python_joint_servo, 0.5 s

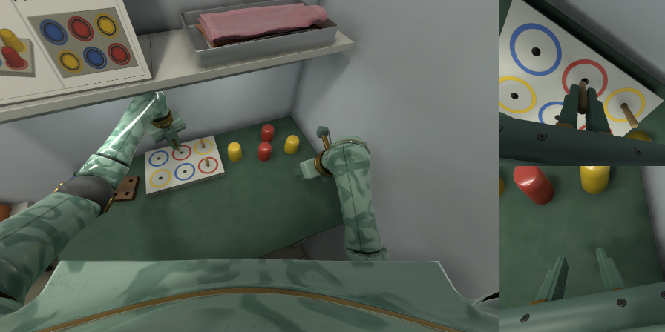R joints 7 6 -10 123 53 -123 37, 420 -180 101, 39 15 -91, 35 -94 0, 40. L joints 45 21 -27 71 77 -126 100, 542 274 76, 0 0 -100, 63 -77 0, 11. Torso joints 384. Base. Head 0 58. Camera 120 0 606, 53 0 -85, 0 -100 0
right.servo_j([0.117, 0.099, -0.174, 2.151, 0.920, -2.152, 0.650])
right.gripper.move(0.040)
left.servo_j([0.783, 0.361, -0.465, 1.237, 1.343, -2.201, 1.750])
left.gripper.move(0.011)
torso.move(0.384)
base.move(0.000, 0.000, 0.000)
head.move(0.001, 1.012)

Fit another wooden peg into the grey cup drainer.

right.servo_j([0.117, 0.099, -0.173, 2.151, 0.921, -2.152, 0.650])
left.servo_j([0.785, 0.353, -0.470, 1.223, 1.322, -2.175, 1.736])
left.gripper.move(0.000)
